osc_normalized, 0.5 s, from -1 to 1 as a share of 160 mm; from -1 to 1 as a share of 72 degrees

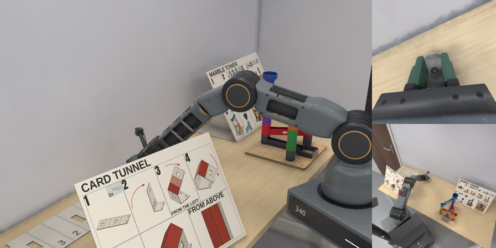R 399 -597 29, 9 -76 -64, -99 -11 0, 27. Base. Camera 1011 681 765, -50 -78 -38, -84 54 0

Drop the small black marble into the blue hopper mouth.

[0.001, -0.001, -0.016, 0.000, 0.000, 0.000, 0.53, 0.000, 0.000, 0.000]
